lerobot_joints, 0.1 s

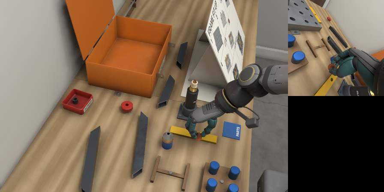R joints 42 -8 6 137 52 38 -91, 368 -110 935, 0 0 -100, 96 28 0, 9, tips 13 28 104, 20 51 106, 6 49 105. Torso joints 507. Base. Camera 388 436 1608, 17 -68 -71, -96 -27 3
{"j1.pos": 41.6, "j2.pos": -8.3, "j3.pos": 5.7, "j4.pos": 137.4, "j5.pos": 51.9, "j6.pos": 38.1, "j7.pos": -90.7, "grip.pos": 12, "thumb_x.pos": 12.9, "thumb_y.pos": 28.0, "thumb_z.pos": 104.1, "index_x.pos": 20.0, "index_y.pos": 51.2, "index_z.pos": 105.5, "middle_x.pos": 5.8, "middle_y.pos": 48.7, "middle_z.pos": 105.3, "t1.pos": 507.2, "forward.pos": 0.0, "left.pos": 0.0, "turn_left.pos": 0.0}

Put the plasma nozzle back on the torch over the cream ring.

{"j1.pos": 43.4, "j2.pos": -15.6, "j3.pos": 7.0, "j4.pos": 131.6, "j5.pos": 42.1, "j6.pos": 45.4, "j7.pos": -74.0, "grip.pos": 0, "thumb_x.pos": 14.0, "thumb_y.pos": 35.2, "thumb_z.pos": 102.1, "index_x.pos": 19.5, "index_y.pos": 47.6, "index_z.pos": 104.7, "middle_x.pos": 5.5, "middle_y.pos": 46.2, "middle_z.pos": 103.9, "t1.pos": 507.2, "forward.pos": 0.0, "left.pos": 0.1, "turn_left.pos": 0.0}
